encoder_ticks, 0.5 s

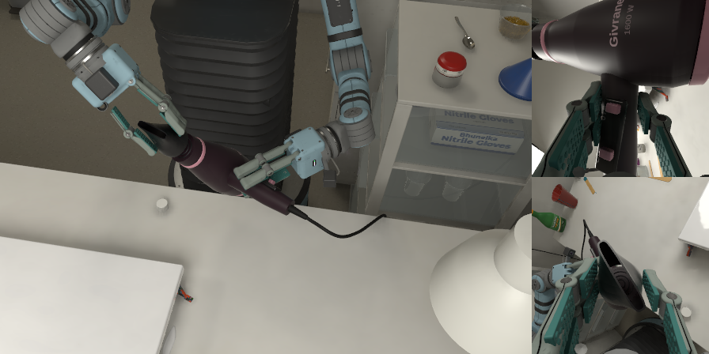R joints 77 -9 47 38 -100 2, 587 15 288, 20 67 -71, 42 -72 -55, 50. L joints 25 19 82 88 -60 -153, 558 150 152, 61 -78 -14, -11 9 -99, 35. Torso joints 271. Camera 1116 265 891, -61 -9 -79, -17 99 1
2923,1948,2587,2481,916,2074,50,2331,2269,2977,3051,1369,302,35,271

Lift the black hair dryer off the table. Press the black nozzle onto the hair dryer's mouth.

2854,1929,2676,2460,905,2089,41,2331,2269,2977,3057,1368,300,0,271
